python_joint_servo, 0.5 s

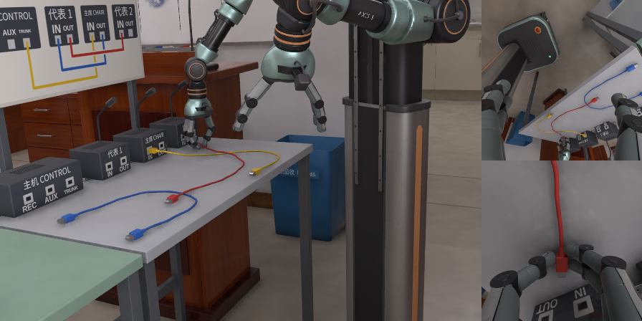R joints -41 46 67 63 -35 -27, 93 -585 797, 0 -4 -100, 100 4 0, 12, tips 0 -16 145, 12 11 146, -12 15 146. L joints -14 1 120 24 -108 165, 315 157 999, -7 -36 -93, 93 -36 7, 126, tips 0 75 145, 12 -74 147, -12 -74 147. Torso joints 932. Base. Camera 888 946 1194, -51 -82 -26, -84 54 -6
right.servo_j([-0.707, 0.799, 1.174, 1.093, -0.617, -0.474])
right.gripper.move(0.012)
right.move_thumb(0.000, -0.016, 0.145)
right.move_index(0.012, 0.011, 0.146)
right.move_middle(-0.012, 0.015, 0.146)
left.servo_j([-0.251, 0.022, 2.087, 0.412, -1.885, 2.882])
left.gripper.move(0.126)
left.move_thumb(0.000, 0.075, 0.145)
left.move_index(0.012, -0.074, 0.147)
left.move_middle(-0.012, -0.074, 0.147)
torso.move(0.932)
base.move(0.000, 0.000, 0.000)

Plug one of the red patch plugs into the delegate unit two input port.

right.servo_j([-0.778, 0.858, 1.210, 1.234, -0.564, -0.681])
right.gripper.move(0.000)
right.move_thumb(0.000, 0.014, 0.128)
right.move_index(0.012, -0.013, 0.134)
right.move_middle(-0.012, -0.010, 0.134)
left.servo_j([-0.250, 0.023, 2.087, 0.414, -1.885, 2.883])
